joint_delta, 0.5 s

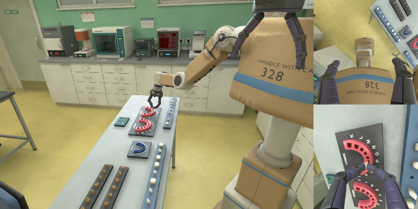R joints 14 34 98 55 33 -72 108, 48 -772 70, 12 -22 -97, -49 83 -25, 0, tips 0 -8 145, 0 9 146. L joints 164 -18 -125 75 -21 81 -54, 281 -43 575, 0 0 -100, 0 -100 0, 126, tips 0 75 146, 0 -74 147. Torso joints 697. Base. Camera 749 117 679, -56 -68 -46, -76 65 -3

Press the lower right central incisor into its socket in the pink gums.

R502501508486490515500500t500525484i500463474 B500500500
